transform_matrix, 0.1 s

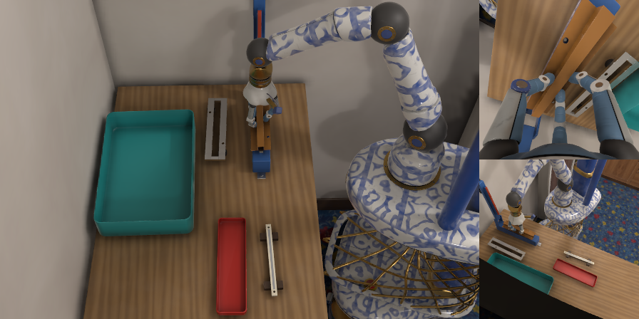R 508 25 92, 0 1 -100, 94 33 1, 27, tips 0 -17 148, 19 14 149, -20 14 150. Camera 159 1132 1448, 21 -56 -80, -94 -33 -2
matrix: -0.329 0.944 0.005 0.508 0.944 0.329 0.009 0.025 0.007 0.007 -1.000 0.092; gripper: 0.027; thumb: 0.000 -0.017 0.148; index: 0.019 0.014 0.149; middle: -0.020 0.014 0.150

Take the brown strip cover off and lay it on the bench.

matrix: -0.329 0.944 0.004 0.506 0.944 0.329 0.008 0.025 0.006 0.006 -1.000 0.117; gripper: 0.012; thumb: 0.000 -0.009 0.145; index: 0.016 0.009 0.148; middle: -0.018 0.009 0.149
